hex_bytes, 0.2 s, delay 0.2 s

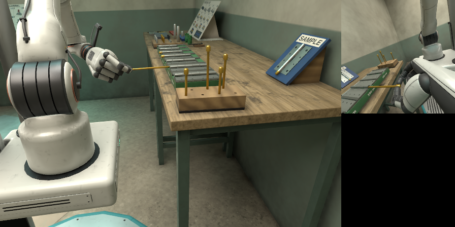R -155 261 926, 87 50 1, 11 -17 -98, 0, tips 26 51 154, 26 79 156, 9 64 89, -14 61 80, -31 59 73. Base. Camera 1118, -1 43 90, 100 2 0

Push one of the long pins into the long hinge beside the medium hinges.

81C7FC820800800800FFF8008008008008008008008008008008008008008008007FD802803
